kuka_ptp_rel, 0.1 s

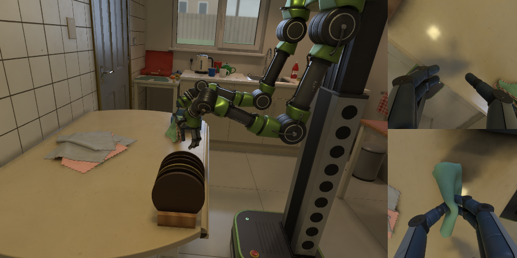R joints -4 9 97 13 -56 164, 623 -159 881, 18 6 -98, -94 -29 -19, 1, tips 0 -10 146, 12 8 147, -12 8 147. L joints 3 5 107 36 -79 133, 549 164 906, 9 -11 -99, 66 -74 14, 48, tips 0 33 145, 12 -32 147, -12 -32 147. Torso joints 656. Base. Camera 490 1120 1342, 4 -93 -36, -100 -6 6

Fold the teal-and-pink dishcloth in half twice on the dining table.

R: PTP_REL {A1 0.32, A2 -1.82, A3 0.87, A4 0.95, A5 2.08, A6 -1.20}
R: GRIP(0.0)
L: GRIP(48.5)
